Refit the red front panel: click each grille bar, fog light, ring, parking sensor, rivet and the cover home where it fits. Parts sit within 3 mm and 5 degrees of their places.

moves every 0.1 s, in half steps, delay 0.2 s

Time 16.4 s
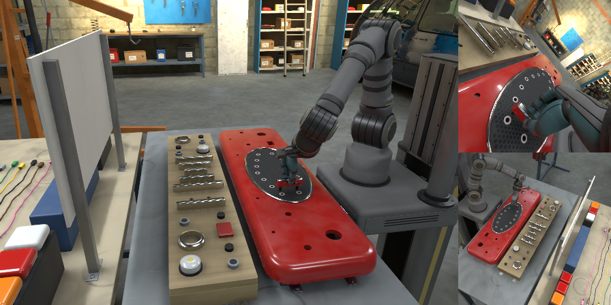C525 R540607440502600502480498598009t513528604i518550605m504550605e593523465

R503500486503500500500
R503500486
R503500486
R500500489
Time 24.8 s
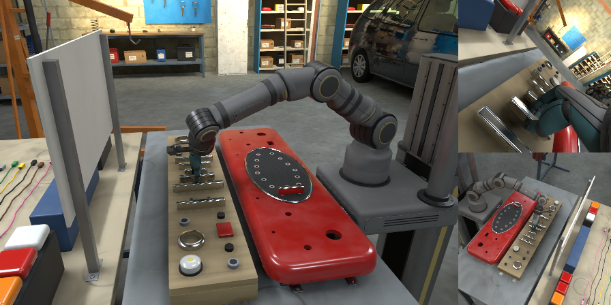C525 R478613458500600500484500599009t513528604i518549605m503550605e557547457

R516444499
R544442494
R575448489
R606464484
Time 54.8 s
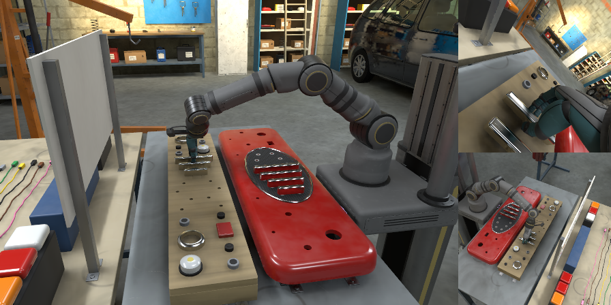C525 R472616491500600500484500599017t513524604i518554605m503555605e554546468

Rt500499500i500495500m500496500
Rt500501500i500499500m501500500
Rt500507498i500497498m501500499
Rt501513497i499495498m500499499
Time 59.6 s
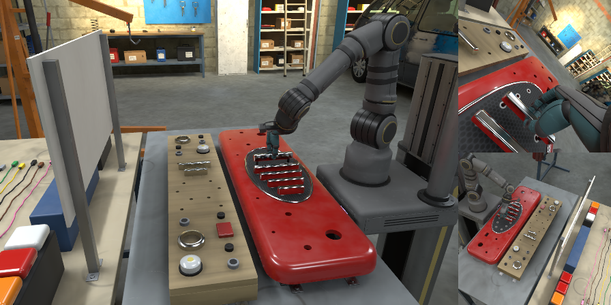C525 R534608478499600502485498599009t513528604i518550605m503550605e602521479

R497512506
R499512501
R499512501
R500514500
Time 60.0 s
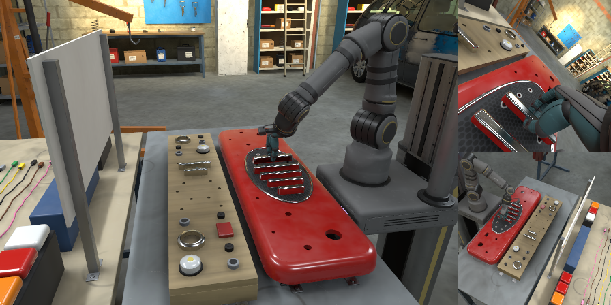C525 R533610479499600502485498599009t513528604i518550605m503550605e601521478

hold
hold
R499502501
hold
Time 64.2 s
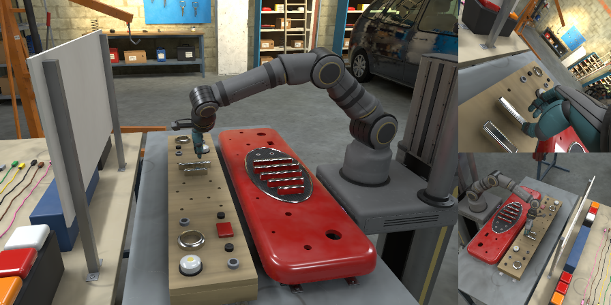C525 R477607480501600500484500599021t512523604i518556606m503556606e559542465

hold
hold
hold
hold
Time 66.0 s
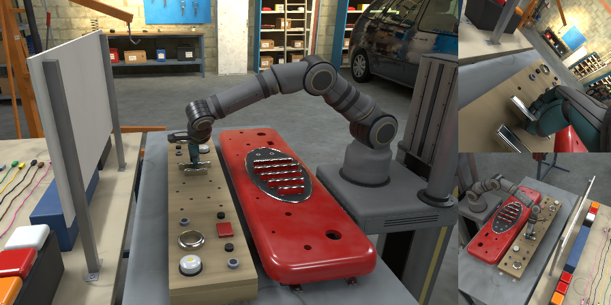C525 R474616480500600500484500599012t512526605i518551606m503551606e556546465

Rt501510497i500495497m501498498
Rt502516494i499492496m501497497
Ri499491496m500495497
hold
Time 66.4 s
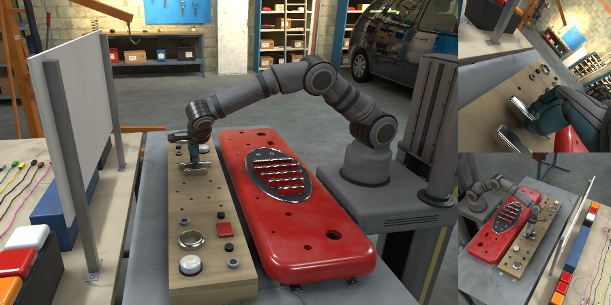C525 R474616480500600500484500599010t513527605i518549606m504550606e556546465

Rm500495498
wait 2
R499488501
R499476501
R499464501
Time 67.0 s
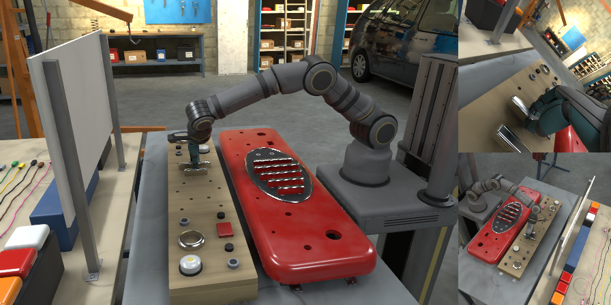C525 R474616480500600500484500599009t513528604i518549605m503550605e556546465

R501458501
R507448502
R520440503
R554440510
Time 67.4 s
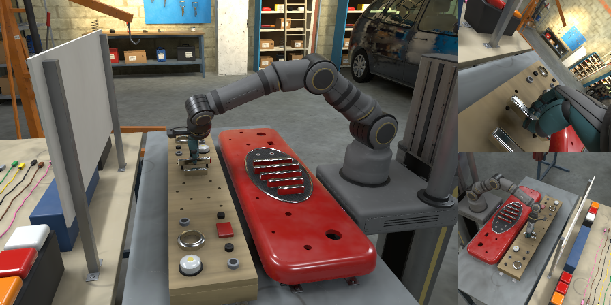C525 R474611480500600500484500599009t513528604i518549605m503550605e557544466

R590450516
R624466523t500513496
R641482526
R648494528501500499500
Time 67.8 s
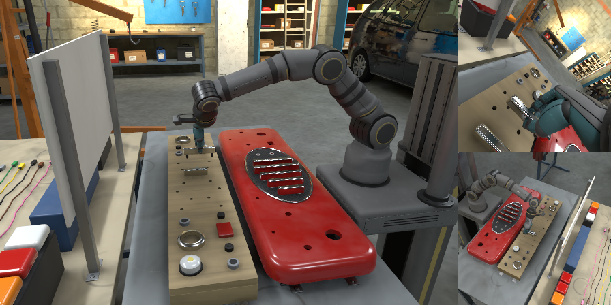C525 R483602482499600500483500599009t513528604i518549605m503550605e568533467

R649498526
R651500525
R648502525
R637506525
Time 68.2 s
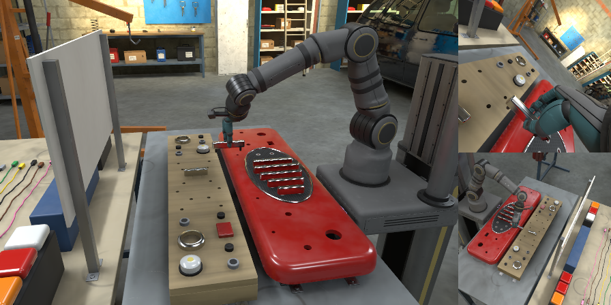C525 R506600486499600501483499599009t512527604i518549605m503550605e588523473

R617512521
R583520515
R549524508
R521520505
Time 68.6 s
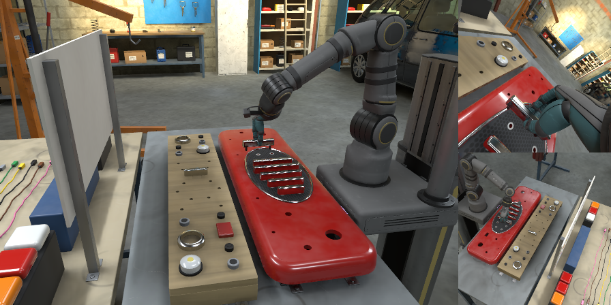C525 R526601489499600501483499599009t512527604i517549605m503550605e602521479

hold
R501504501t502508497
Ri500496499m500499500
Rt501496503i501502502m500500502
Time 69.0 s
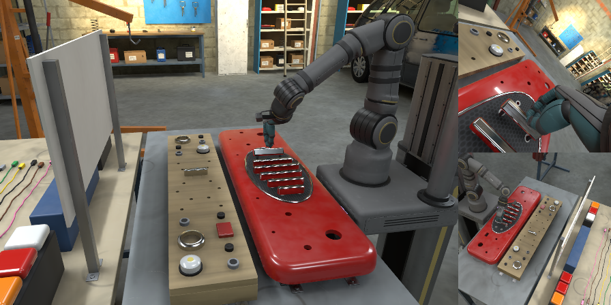C525 R532604490500600501483499599000t512536602i517543603m503545604e606521481

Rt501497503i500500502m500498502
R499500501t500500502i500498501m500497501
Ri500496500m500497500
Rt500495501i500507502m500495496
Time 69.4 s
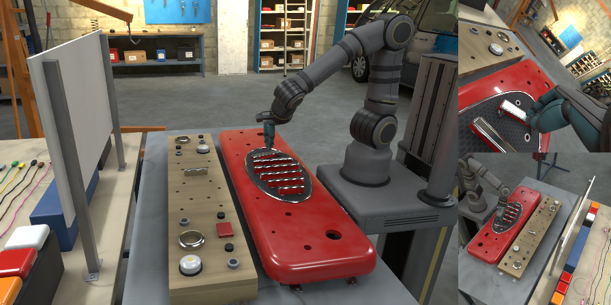C525 R532604490500600501483499599000t512534604i518545605m503545605e606521481

Rt500481503i500521503m501490484
Rt500468501i497536500m502490469
Rt500465498i496532498m501497467
Rt501474496m500504476
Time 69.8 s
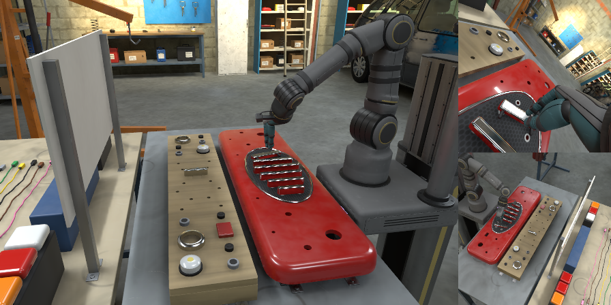C525 R532604490500600501483499599004t512528606i518552608m504537599e606521481

Rt500484496i497514496
Rt500492498m500502496
Ri499506498m500501498
hold
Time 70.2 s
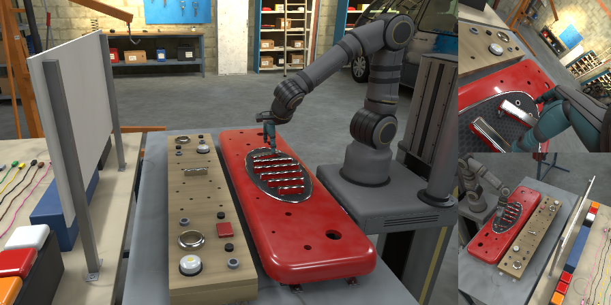C525 R532604490500600501483499599053t513493604i514583606m505535564e606521481

hold
R500486500500500497500t500503501i500495501
R497474500502498493500t500509501i500489501
R487470498505494482500t500511501i500489501
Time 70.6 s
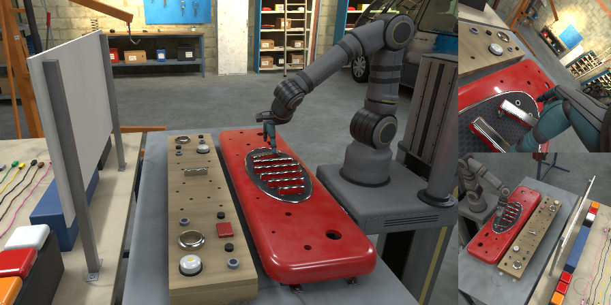C525 R532604490500600501483499599061t513489603i513589604m505536562e606521481

R476478498508490470500t500512500i500489500
R468490498511486462500t500511500i500488500
R462496498511486459500t500512500i500488500
R460500496512486458500t500508500i500497500
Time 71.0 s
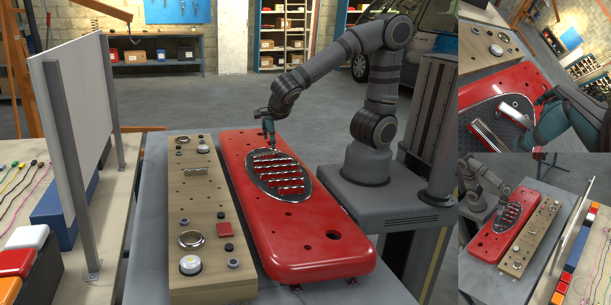C525 R531600490510599504480498598040t513503605i513574605m505537562e601521479

R459502498512486458500i500497500
R460508496512486458500t500499500i500498500
R465514498511484459500t500503500i500496500
R470520498511486459500t500504500
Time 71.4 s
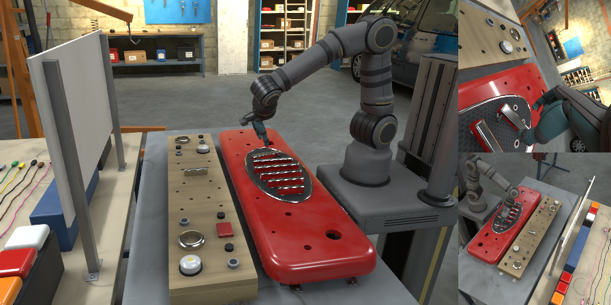C525 R526600489530595511473498596027t513512605i513567605m505537562e592522475

R476526498509486461500t500505500
R483530500509490469500i500496499
R492528500506492480500t501508499i501490499m500500498
R496520501t500502500i500498500m501500500
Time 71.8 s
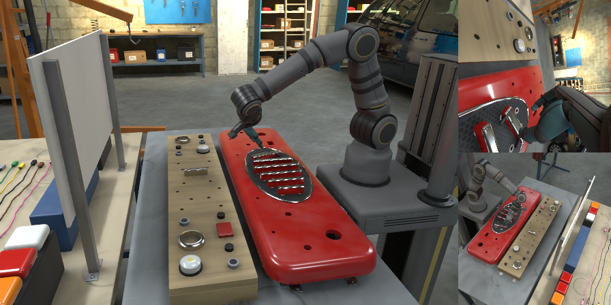C525 R522602489549585519465499594022t513515605i513563605m505536562e579527469

Rt500499500i500503501m500500501
R499504501
Ri499503500
hold
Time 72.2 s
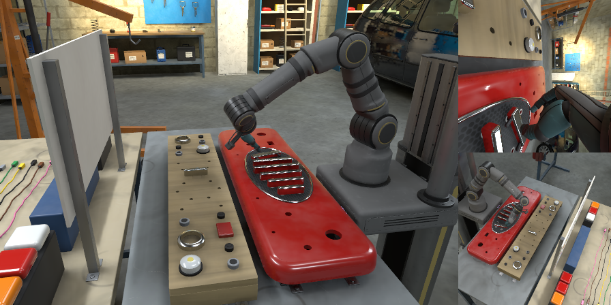C525 R521606489556580523462500592017t513518604i513559605m505536562e575529467

hold
hold
R511518503500496500500
R522534506500492500500
R528542509
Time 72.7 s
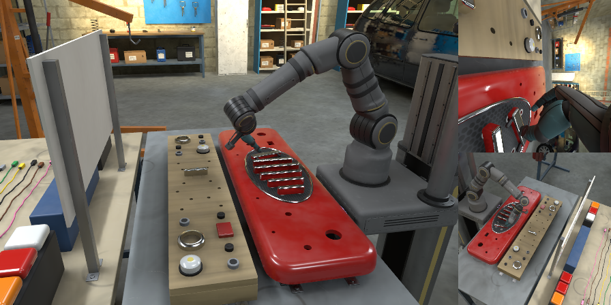C525 R521606489555580523462500592020t513517604i513562605m505536562e575529467

R527536511
R520528509
R514520509
R507512504
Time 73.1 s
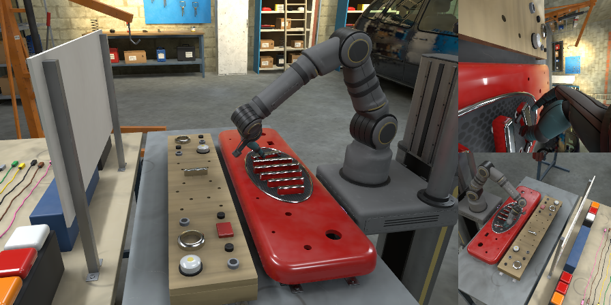C525 R525612490555580525458500591020t513517604i513562605m505536562e576529468

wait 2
Rt500503500i500497500
Rt500505500i500495500
Ri500495500
Rt501505500i500494500
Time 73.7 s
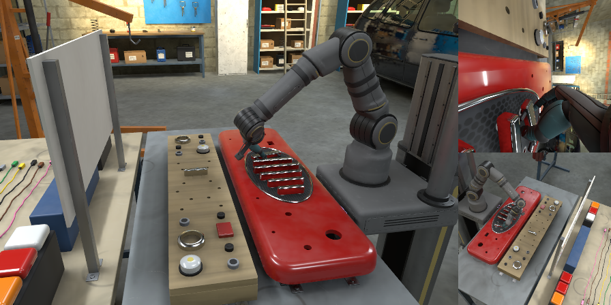C525 R526614491555580525459500591017t512519604i512561605m505536562e576529468

Rt501504500i500494500
Rt501504500i501494500
Rt501504500i501494500
Rt501501500i501496499
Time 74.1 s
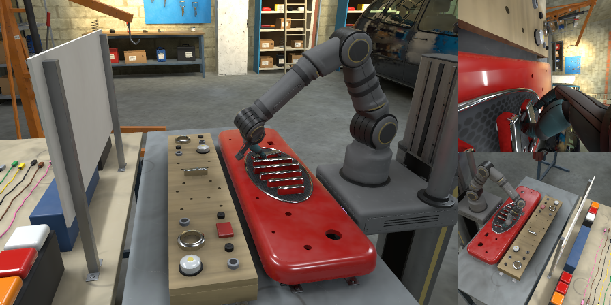C525 R526614491555580525459500591010t512523605i513556606m505536562e576529468

Rt501505499i501493498m500500499
Rt501509497i502489496m500500497
Rt501511497i501489497
Rt501512497i501489497m500500497
Rm500500497
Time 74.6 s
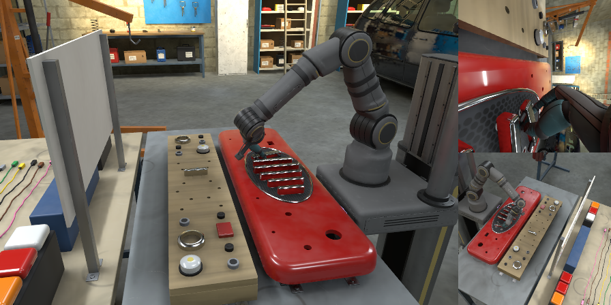C525 R526614491555580525459500591009t512523604i513553605m505536561e576529468

Rt502510497i502490497
Rt502511497i502489497m500500497
hold
Rm500500498
R499490501m500500498
R500472503
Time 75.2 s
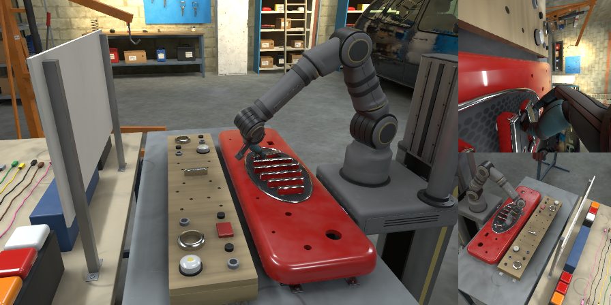C525 R526614491555580525459499591009t512524604i513553605m505537556e576529468

R500456503494496503500t501510497i501491497m500501498
R501450504483488508500t500506498i500494498
R501454504474482514500t500505499i500495499m500501500
R503460506466478516500m500500502
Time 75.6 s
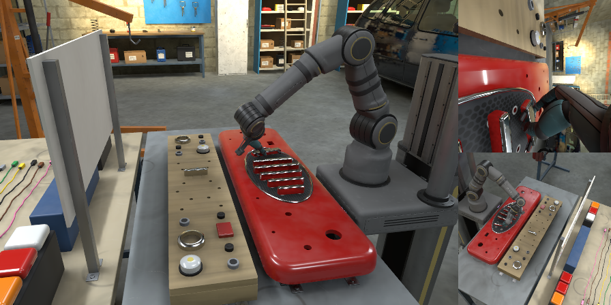C525 R526609491553581524457501590009t513523604i513554605m505537553e580527469

R501464507463476519500t501507499i501493499
R500466508461474520500t501506499i501494498
R501468510461472520500
R500470511461472520500t500505499
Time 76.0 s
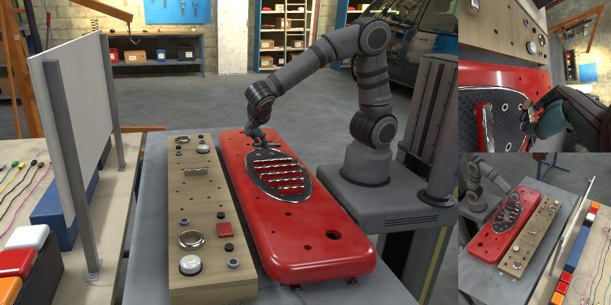C525 R526604492544589515447512584010t513524604i513554606m505537555e589523474

R500470511461474520500m500500501
R498470513461474520500t500507498i501493498
R497472514461474520500t500506499i501495499
R497474517461474520500
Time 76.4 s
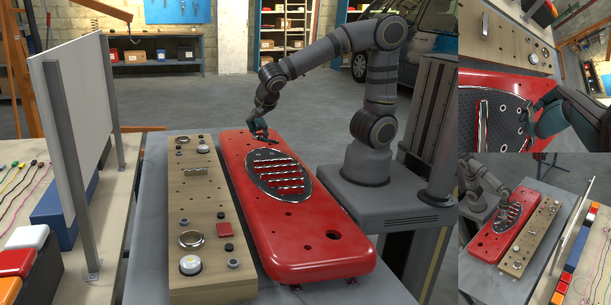C525 R526599493532595501433522571010t513523605i513554605m505537556e602521480

R497474520460474522500
R497476523460474522500
R495478524461474520500
R494480528461474520500
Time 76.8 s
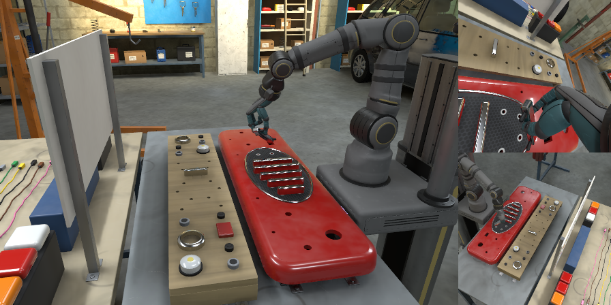C525 R525595495522596485421527555010t512524605i513554606m505537556e612521484

R494484528461472520500i500494499
R492486530461472520500
R492492530461472520500t501505499e489504535
R491496531461474520500
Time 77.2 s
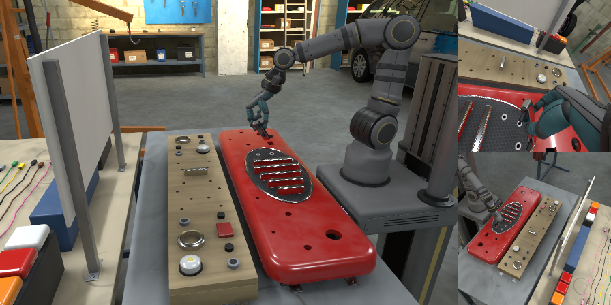C525 R524592498515593467411527537010t512524605i513554606m505537556e616522488

R491498534461474520500
R491500534461474520500
R489498535461474523500e461512551
R489500535461474523500
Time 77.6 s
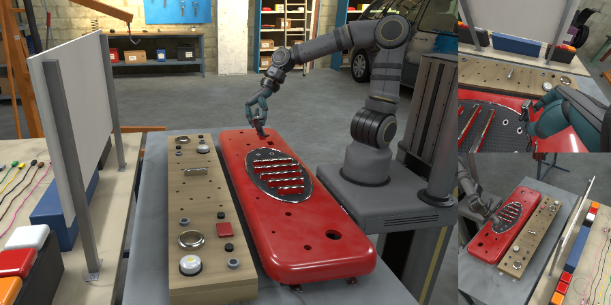C525 R523591502511585449404523517010t513524605i512554606m505537556e613522493

R491504537463474522500t500506498i501493498
R492512535461474520500t500505498i501494498
R489516532463474519500
R489518532464476518500
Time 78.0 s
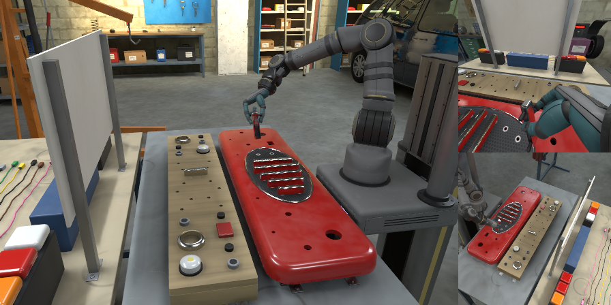C525 R522590508510573432401511496010t513523604i513554606m505537556e609528510

R491524528471480513500
R492530521
R495528513i501494499
hold
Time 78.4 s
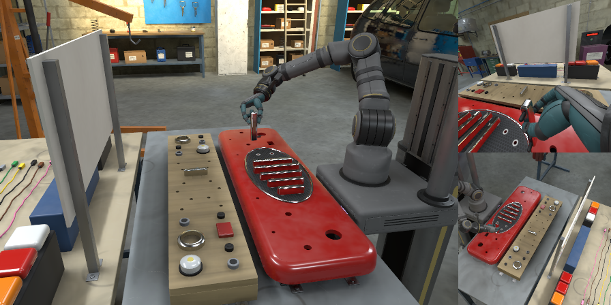C525 R520593512514561422401501484010t512523604i513554605m505537556e607540526

R499508501
hold
hold
hold
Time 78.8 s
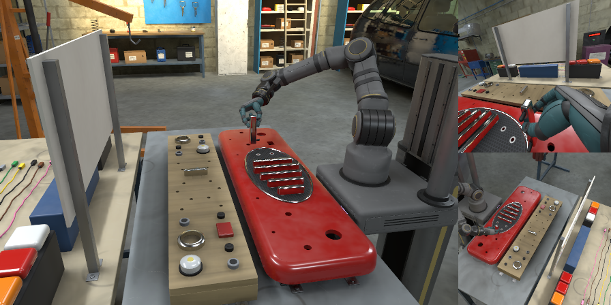C525 R520596513514560421401500483010t512523604i513554606m505537556e607542527

hold
hold
hold
hold
R497500497
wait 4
R499502501
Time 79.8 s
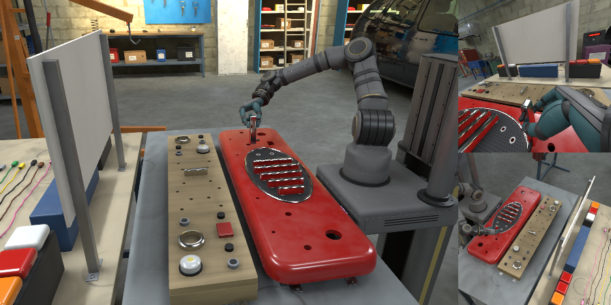C525 R520596513514560422401500483010t512523604i513554606m505537556e606542527

R499506501499500501500
R498510504500500503500
R498514504
R498514504
R499516501
R499516501
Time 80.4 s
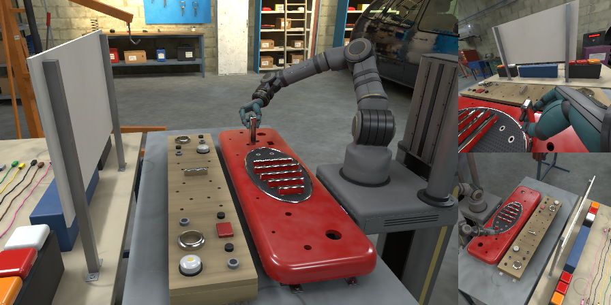C525 R520597513513561421401499483010t512523604i513554606m505537556e607543529

R499516501
R499514501
R500514500
R499500499t500507499
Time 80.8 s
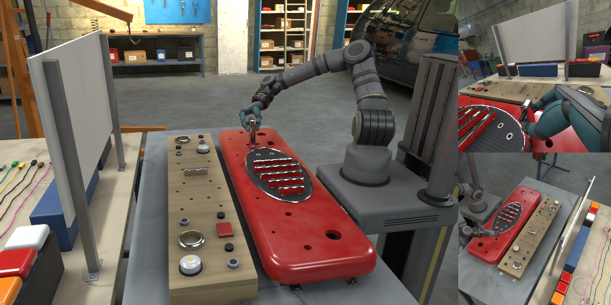C525 R520600514513561421401499483010t512523604i513554606m505537556e606544529

Ri500493498
Rm500500499
Ri501493498
hold
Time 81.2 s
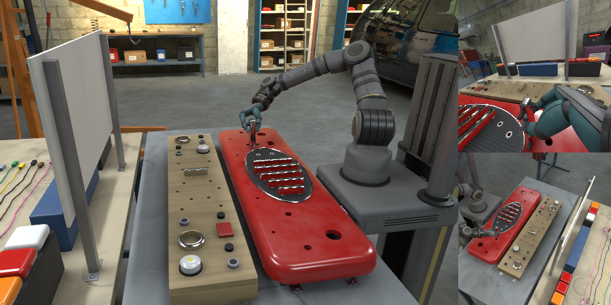C525 R520600514513561422401499483010t513523604i513554606m505537556e606544530

hold
Rt500506499i501494499
R499502501t500503499i500498499
Rt500499500i500501500
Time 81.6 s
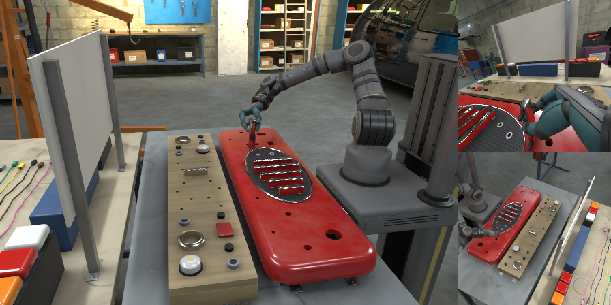C525 R520600513513561421401499483010t513523604i513553606m505537555e606544529

hold
Rt500498500i500501500
R499500499t500497500i500502500
Rt500495500i500505500
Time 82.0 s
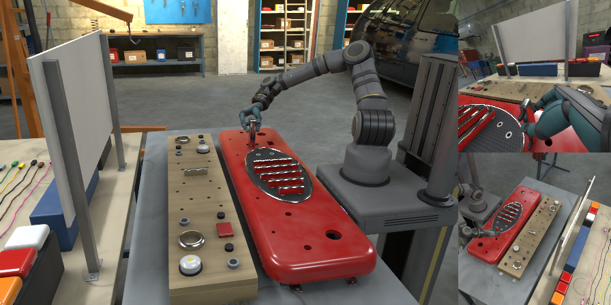C525 R520600514513561421401499483012t513522605i513555606m505537555e606544530

R499498501t500491500i500510500m500500502
R497488514i500510500m500501503
R495476530m500500505
R492466538507506496500m500500504
